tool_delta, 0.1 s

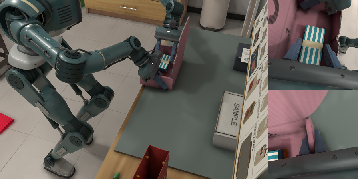R 123 820 944, 65 73 -21, -32 1 -95, 9. L 127 791 1089, -21 77 -61, -94 0 33, 56. Base. Camera 851, 0 67 75, 100 0 0

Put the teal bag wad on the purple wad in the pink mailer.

R494503509500503500495 L497499503500500500508 B500500500
